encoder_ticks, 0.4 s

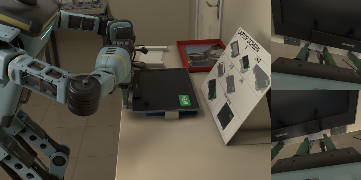R joints 98 28 -76 106 75 -99 75, 462 -98 36, -1 -1 -100, -1 -100 1, 50. L joints 98 23 -77 103 74 -98 77, 464 62 34, 1 -1 -100, 0 -100 1, 50. Torso joints 405. Base. Camera 539 -1260 657, -3 89 -45, 100 1 -5
3160,2368,1183,3258,2906,917,2906,50,3166,2309,1170,3224,2892,928,2925,50,405,0,0,2048

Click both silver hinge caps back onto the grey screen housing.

3139,2369,1170,3252,2882,936,2893,50,3146,2311,1158,3218,2867,949,2914,50,405,0,0,2048
